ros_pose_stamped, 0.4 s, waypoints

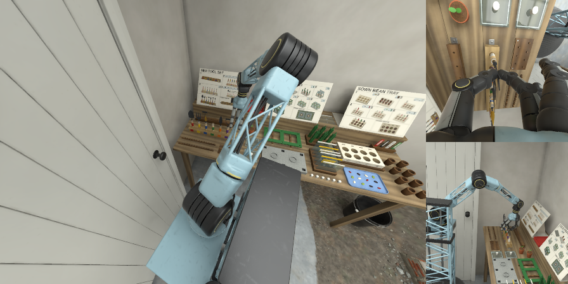R 183 -664 206, -1 13 -99, -20 97 13, 0, tips 0 -9 175, 30 95 176, 0 9 177, -30 97 176. Base. Head -63 49. Camera -24 134 873, 30 -59 -75, -89 -45 0
pose: {position: {x: 0.1831, y: -0.6639, z: 0.2062}, orientation: {x: -0.100, y: 0.993, z: 0.064, w: 0.002}}
gripper: {position: 0.0000}
thumb: {thumb_x: 0.0000, thumb_y: -0.0092, thumb_z: 0.1746}
index: {index_x: 0.0303, index_y: 0.0949, index_z: 0.1764}
middle: {middle_x: 0.0000, middle_y: 0.0091, middle_z: 0.1769}
ring: {ring_x: -0.0303, ring_y: 0.0968, ring_z: 0.1759}
base: {forward: 0.0000, left: 0.0000, turn_left: 0.000}
head: {pan: -1.100, tilt: 0.851}

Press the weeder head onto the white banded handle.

pose: {position: {x: 0.1828, y: -0.6645, z: 0.1885}, orientation: {x: -0.100, y: 0.994, z: 0.055, w: -0.002}}
gripper: {position: 0.0005}
thumb: {thumb_x: 0.0000, thumb_y: 0.0130, thumb_z: 0.1622}
index: {index_x: 0.0303, index_y: 0.0948, index_z: 0.1764}
middle: {middle_x: 0.0000, middle_y: -0.0262, middle_z: 0.1554}
ring: {ring_x: -0.0303, ring_y: 0.0964, ring_z: 0.1760}
base: {forward: -0.0001, left: 0.0000, turn_left: 0.000}
head: {pan: -1.098, tilt: 0.851}
